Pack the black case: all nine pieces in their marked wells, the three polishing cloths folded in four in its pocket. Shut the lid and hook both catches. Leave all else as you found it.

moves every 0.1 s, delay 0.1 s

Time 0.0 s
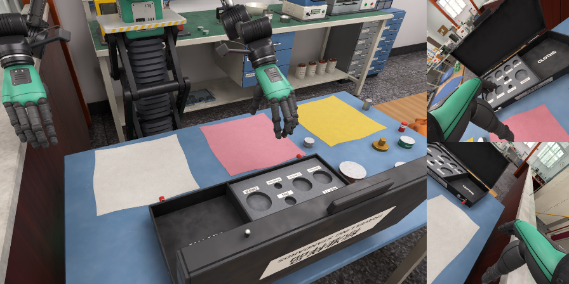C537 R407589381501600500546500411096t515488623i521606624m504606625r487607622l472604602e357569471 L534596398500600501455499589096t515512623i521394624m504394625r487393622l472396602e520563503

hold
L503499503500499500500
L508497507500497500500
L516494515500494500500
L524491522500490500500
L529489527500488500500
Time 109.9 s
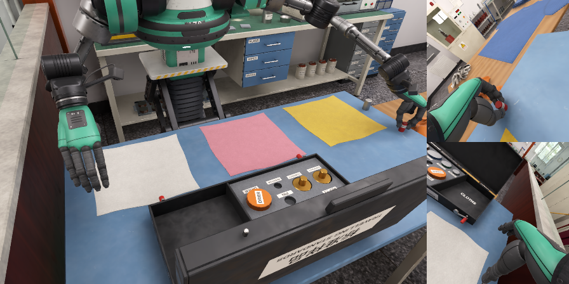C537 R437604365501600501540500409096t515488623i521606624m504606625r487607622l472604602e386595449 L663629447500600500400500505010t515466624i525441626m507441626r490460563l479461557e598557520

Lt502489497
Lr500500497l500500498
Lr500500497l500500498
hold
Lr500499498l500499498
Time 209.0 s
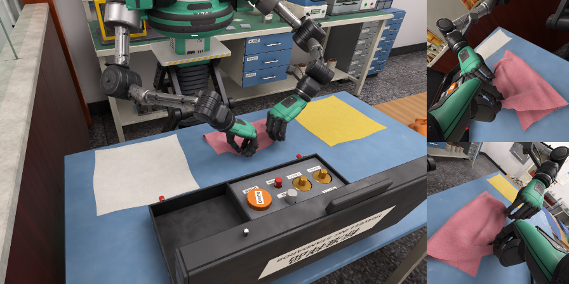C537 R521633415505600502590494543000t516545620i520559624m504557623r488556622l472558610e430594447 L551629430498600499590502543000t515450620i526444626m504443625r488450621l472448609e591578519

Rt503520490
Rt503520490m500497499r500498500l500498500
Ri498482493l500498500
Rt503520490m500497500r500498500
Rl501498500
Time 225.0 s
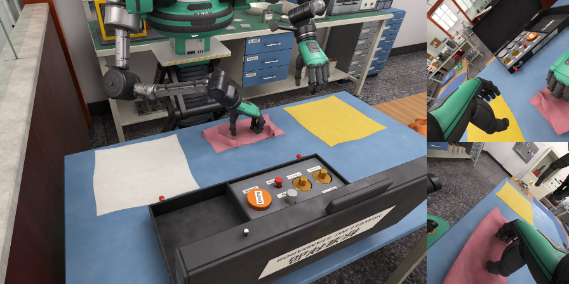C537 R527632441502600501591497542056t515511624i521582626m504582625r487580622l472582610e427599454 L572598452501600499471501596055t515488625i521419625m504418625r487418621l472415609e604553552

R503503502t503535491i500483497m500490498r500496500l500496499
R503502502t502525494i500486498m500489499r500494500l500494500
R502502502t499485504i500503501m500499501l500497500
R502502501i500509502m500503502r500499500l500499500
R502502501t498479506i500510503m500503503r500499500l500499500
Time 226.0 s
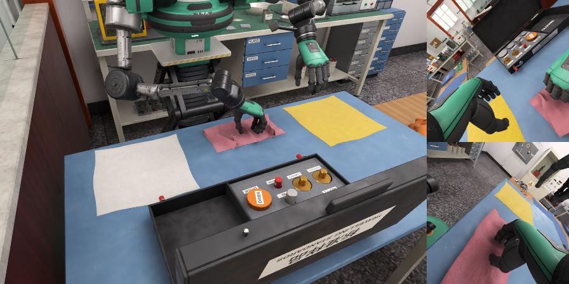C537 R530632443503600501590497542031t515526624i521572625m504571625r488569622l472571609e430599454 L572598452501600499471501596055t515488625i521419625m504418625r487418621l472415609e604553552

R502503501t503529489i500485496m500492497
R502502501t503523491i500487497m500492498r500498500l501498500
R502501501i500490498m500494499r500497500l501497500
R502502502m500495500r500496500l500496500
R503503502t501514493i499488496m500495499r500496500l500496500
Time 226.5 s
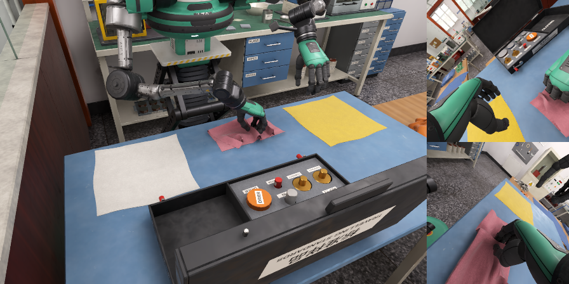C537 R531633443503600501590497542000t517547619i521561623m504563623r488565622l473567609e430599455 L572598452501600499471501596055t515488625i521419625m504418625r487418621l472415609e604553552

Rt501514494i499489497m500495499r500496500l500496500
R502503501t502515493i499487496m501495499r500497500
R502503501t502516493m501495499l500498500
R503503502t502517492i500486495m500494498r500498500l500498500
R503503502i500485495m500494498r500498500
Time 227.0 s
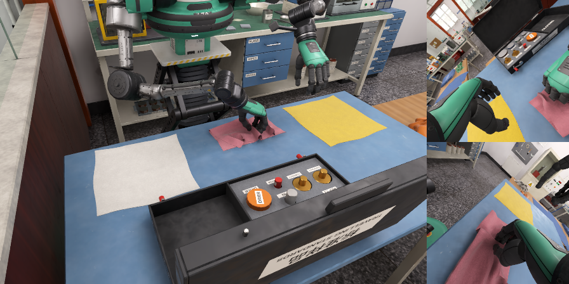C537 R532633444504600501590496542000t517547619i521562624m505561624r488561622l472562609e431599455 L572598452501600499471502596055t515488625i521419625m504418625r487418621l472415609e604553552

Rt502517491r500498500l500498500
R502503501t502518491m500494498
R502503501i499484495r500499500
Rm500493498r500499500l500499500
Rt502519490i499483494l500499500
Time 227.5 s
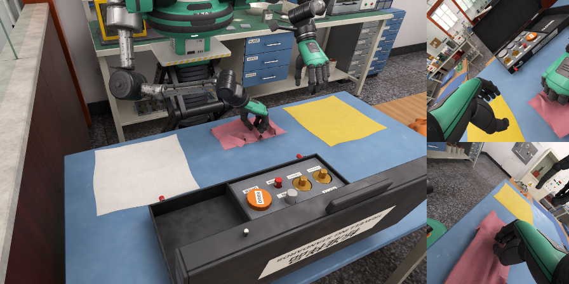C537 R534632444504600501590496542000t517547620i522561625m504560624r488558622l472560609e433599455 L572598452501600499471501596055t515488625i521419625m504418625r487418621l472415609e604553552

Rr500498500
Rt502520490m501493497l500499500
Rl500499500
hold
Ri498483494
hold
R500503501500500502500
R501502501499501504500t500510495i499487496m500495498r500501500l500501500
R501502501497501506500t499495502i500495499m499500500r500504500l500504500
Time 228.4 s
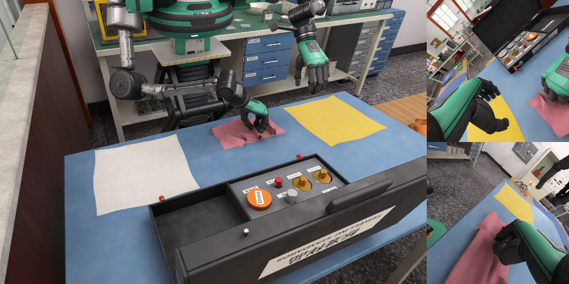C537 R534632445502600501591498542000t517547620i521561625m504559624r488556622l472559609e433599454 L572598452501600499471502596055t515488625i521419625m504418625r487418621l472415609e604553552

R500501501497501507500t498486504i500499500m500502501r500506500l500505500
R499501500497500507500t498483504i500503500m500504501r500506500l500506500
R498501499t498484503i500505501m500505501r500505500
R497502498499500502500t500493501i500505501
R496502498t500497500i500507501m500506501r500503500l500503500
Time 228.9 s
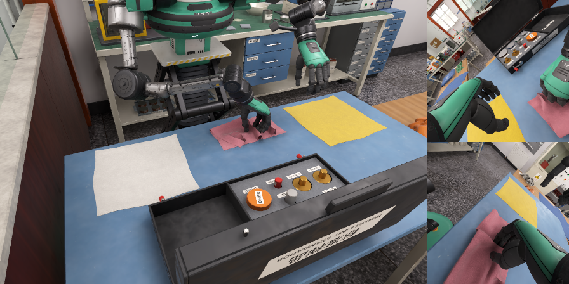C537 R533632445494600497591507542018t515529625i521561625m504562625r488564622l472565609e436598453 L573598452501600499471501596055t515488625i521419625m504418625r487418621l472415609e604553552

Ri500507500m500506500l500503500
R497502498t500497500i500509500m500507500r500504500l500505500
R497502498
R497502499t500496500i500509501m500507501r500504500l500504500
R497502499t500496500i500508501m500507501r500504500l500504500
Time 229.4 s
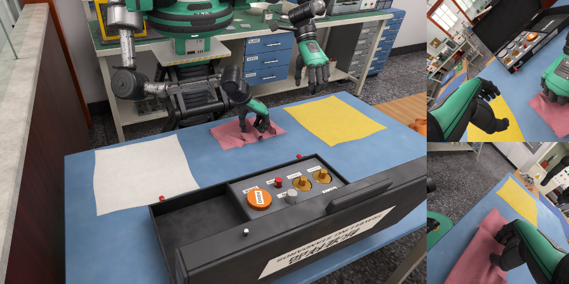C537 R532632444494600497591507542028t515526625i521569625m504569625r488568622l472570609e435598453 L572598452501600499471501596055t515488625i521419625m504418625r487418621l472415609e604553552

R497502499t500496500i500509501m500507501r500504500l500504500
R497502499t500496500i500508501m500507501r500504500l500504500
R497502499t500496500i500508500m500507500r500503500l500503500
hold
Ri501505500m500503500r500501500
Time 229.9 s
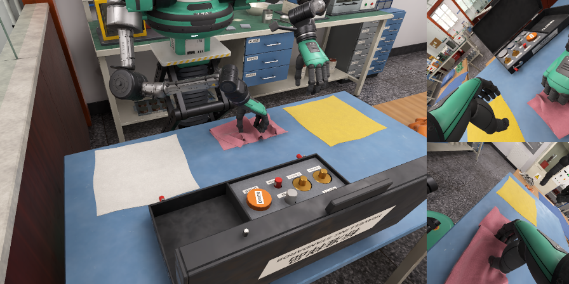C537 R530632443494600497591507541042t515520625i521577625m504577625r487574622l472576609e434598452 L572598452501600499471501596055t515488625i521419625m504418625r487418621l472415609e604553552

R499503500500500500500i501506500m500504501
R499503500501500498500t501506499i500499500m500500501r500499500l501499500
R498504499502500496500t501511498i500495500m500498500
R498504499503500494500t501516497i500491500m500496500
R498504499503500495500t501514497i500491499
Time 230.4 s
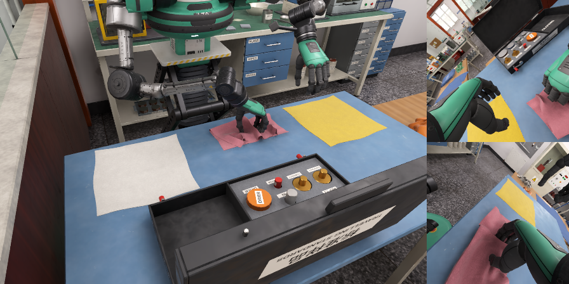C537 R530632443500600500591500541032t515529623i521575625m504577625r488574622l473575609e431599454 L573598452501600499470501596055t515488625i521419625m504418625r487418621l472415609e604553552

R498503499502500497500t501507499m500497500r500498500l500498500
Rt500500501i500497500m500497500r500496500l500496500
Rt499496501i500500501m500498500
Rt499495502r500497500l500497500
Rr500497500l500498500
